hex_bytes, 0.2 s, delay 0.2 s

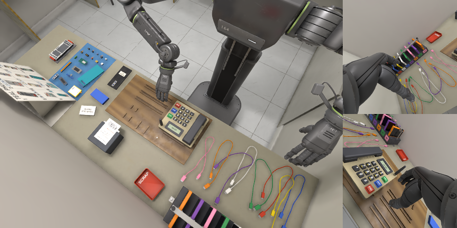R -42 769 399, 0 100 -1, -28 -1 -96, 53, tips 12 7 104, 18 72 106, 4 72 106, -11 72 103, -23 74 92. L 347 530 106, 0 100 0, 58 0 81, 81, tips 13 10 103, 18 -89 104, 3 -90 105, -11 -90 102, -24 -88 86. Base. Camera 1738, -3 93 36, 100 3 0

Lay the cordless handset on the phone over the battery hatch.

7F67F880580280580D58F800800800800800800800800800800800800800800800800800800800800800000800800800800800800800800800800800800800800800800800800
